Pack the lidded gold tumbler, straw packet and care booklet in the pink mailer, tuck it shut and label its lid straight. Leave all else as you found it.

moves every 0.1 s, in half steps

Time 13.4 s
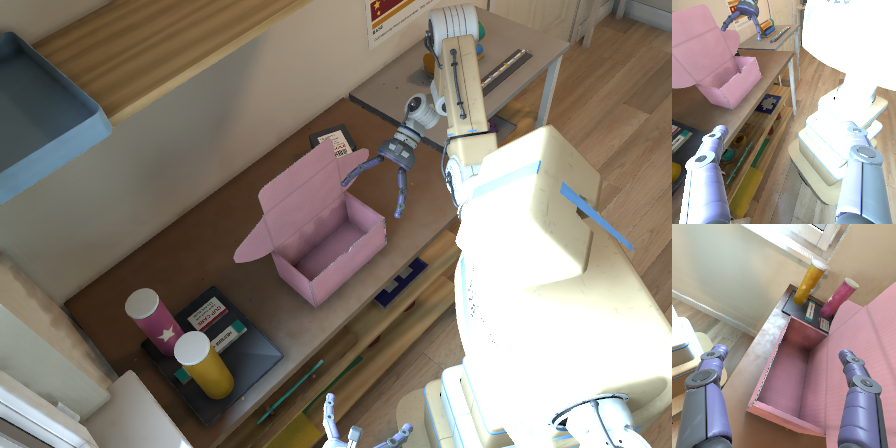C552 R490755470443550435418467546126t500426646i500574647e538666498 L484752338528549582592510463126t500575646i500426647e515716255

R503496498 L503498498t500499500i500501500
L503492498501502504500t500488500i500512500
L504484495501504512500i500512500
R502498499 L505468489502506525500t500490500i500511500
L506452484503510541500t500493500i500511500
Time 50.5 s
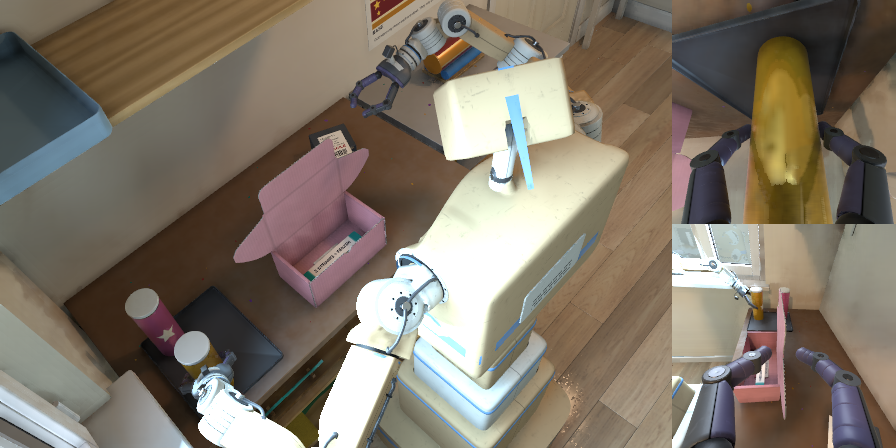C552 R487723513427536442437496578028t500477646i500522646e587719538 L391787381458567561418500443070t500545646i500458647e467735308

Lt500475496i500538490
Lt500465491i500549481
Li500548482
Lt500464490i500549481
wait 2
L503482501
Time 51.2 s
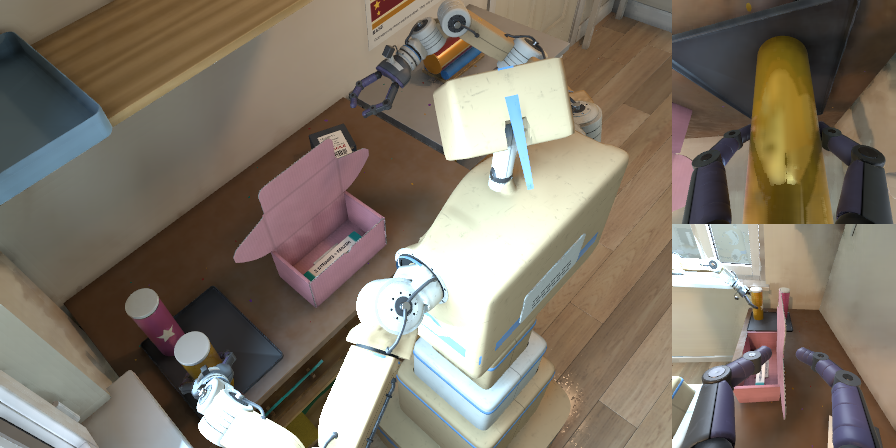C552 R487723513427536442437496578028t500477646i500522646e587719538 L391787381458567561417500444064t500542646i500461646e467735308

L504468502
L507448507501496494500
L512434518503492486500
L521436539503486472500
L529450555503480457500
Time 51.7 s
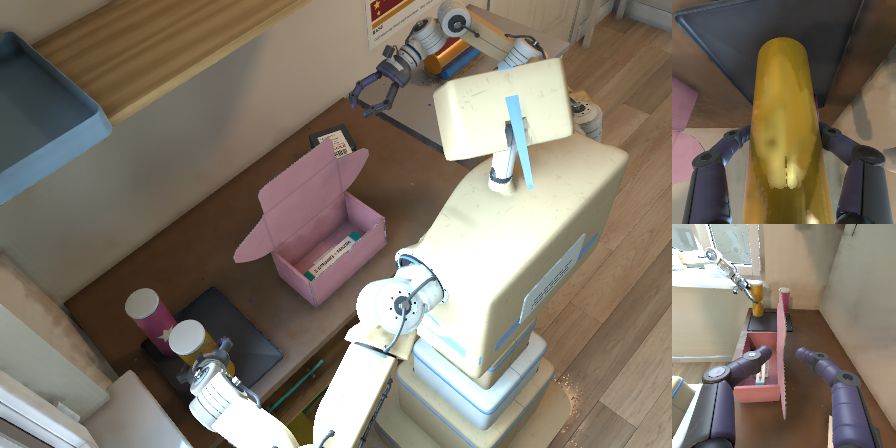C552 R487723513427536442437496578028t500477646i500522646e587719538 L394776385462570560421509439064t500542646i500461646e462729308

L533460564504474449500e426452537
L534464566504474449500
L537464567504474449500
L539464565505474446500
L544466567506472448500
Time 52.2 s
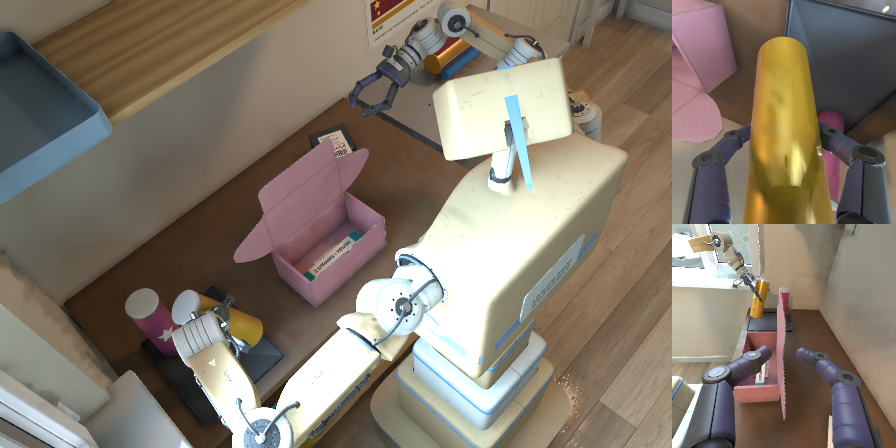C552 R487723513427536442437496578028t500477646i500522646e587719538 L403768402483581556450542425064t500542646i500461646e446715318

L549466570504472449500
L560468573504470449500
L568470573506470451500
L581472578507468452500
L589474583506468455500
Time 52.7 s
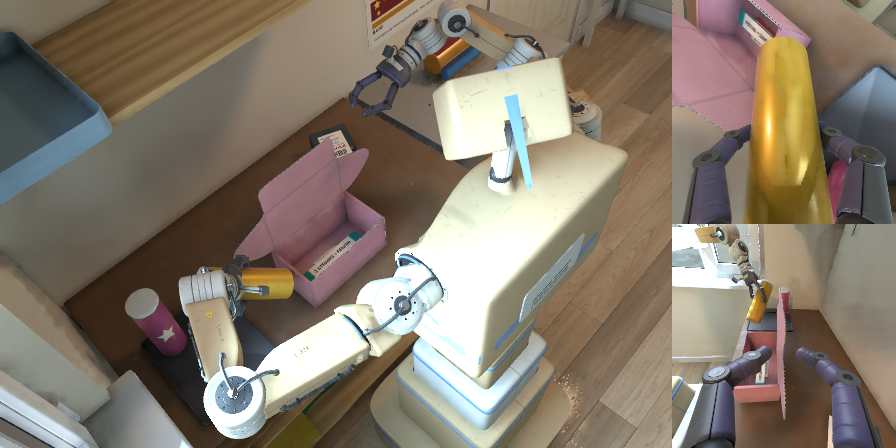C552 R487723513427536442437496578028t500477646i500522646e587719538 L418761421504581558494558419064t500542646i500461646e437704329

L594482584506468455500e478470546
L593490582506470458500e477470549
L594498587506470458500e475470560
L590508589505472461500
L585518592507476464500
